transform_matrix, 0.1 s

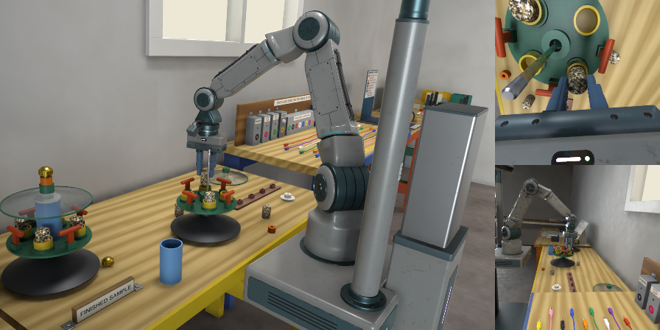R 509 -23 167, 0 0 -100, 95 31 0, 27. Base. Camera -296 884 570, 56 -78 -29, -80 -60 7
matrix: -0.305 0.952 0.002 0.509 0.952 0.305 0.000 -0.023 -0.001 0.002 -1.000 0.167; gripper: 0.027
base: 0.000 0.000 0.000

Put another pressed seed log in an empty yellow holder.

matrix: -0.305 0.952 0.004 0.509 0.952 0.305 0.000 -0.024 -0.001 0.003 -1.000 0.165; gripper: 0.024
